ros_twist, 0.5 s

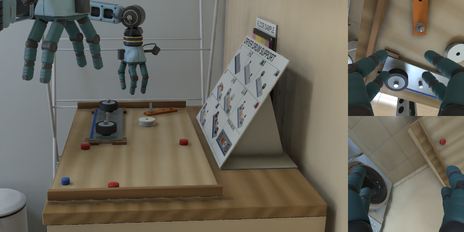R 570 -19 304, 0 0 -100, 0 100 0, 112, tips 19 -66 131, 19 66 131, -19 66 131, -19 -66 131. L 260 633 97, 0 -1 -100, 85 -53 0, 52, tips 19 34 131, 19 -34 131, -19 -34 131, -19 34 131. Base. Camera 1146 -657 473, -47 83 -29, 87 50 1

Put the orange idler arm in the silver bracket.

right_twist: {linear: {x: 0.001, y: 0.000, z: 0.000}, angular: {x: 0.00, y: 0.00, z: 0.00}}
right_gripper: {position: 0.112}
right_thumb: {thumb_x: 0.000, thumb_y: 0.000, thumb_z: 0.000}
right_index: {index_x: 0.000, index_y: 0.000, index_z: 0.000}
right_middle: {middle_x: 0.000, middle_y: 0.000, middle_z: 0.000}
right_ring: {ring_x: 0.000, ring_y: 0.000, ring_z: 0.000}
left_twist: {linear: {x: 0.099, y: 0.085, z: -0.045}, angular: {x: 0.00, y: 0.01, z: 0.09}}
left_gripper: {position: 0.052}
left_thumb: {thumb_x: 0.000, thumb_y: 0.000, thumb_z: 0.000}
left_index: {index_x: 0.000, index_y: 0.000, index_z: 0.000}
left_middle: {middle_x: 0.000, middle_y: 0.000, middle_z: 0.000}
left_ring: {ring_x: 0.000, ring_y: 0.000, ring_z: 0.000}
cmd_vel: {linear: {x: 0.000, y: 0.000}, angular: {z: 0.000}}
